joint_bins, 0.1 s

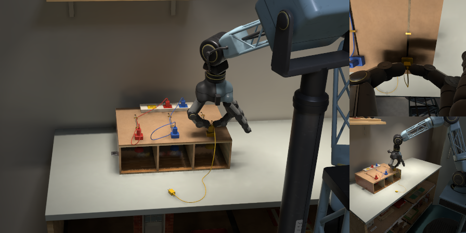R joints 26 25 53 106 151 -55 -46, 671 154 143, 13 -1 -99, -9 -100 0, 7, tips 0 -17 157, 30 112 167, 0 14 159, -30 113 167. Torso joints 380. Base. Camera -853 616 985, 87 -19 -45, -21 -98 2

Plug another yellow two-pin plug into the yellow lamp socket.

128 128 128 128 128 128 128 0 128 128 128 128 128 128 128 128 128 128 128 128 128 128 128 128
